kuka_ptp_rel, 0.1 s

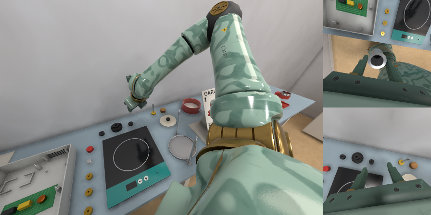R joints -21 131 11 124 74 -53 95, 511 -382 171, 55 -22 -81, -13 -98 18, 56. L joints 121 35 -90 128 142 -98 90, 343 82 246, -1 -13 -99, -54 -83 12, 52. Torso joints 288. Base. Head -56 37. Camera 135 -71 518, 44 -66 -60, -83 -56 0

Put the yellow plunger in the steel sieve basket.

R: PTP_REL {A1 -0.88, A2 0.32, A3 -0.92, A4 -5.29, A5 8.70, A6 -0.26, A7 -2.84}
L: PTP_REL {A1 2.02, A2 0.37, A3 -0.59, A4 2.13, A5 1.94, A6 -1.17, A7 1.50}
L: GRIP(46.0)
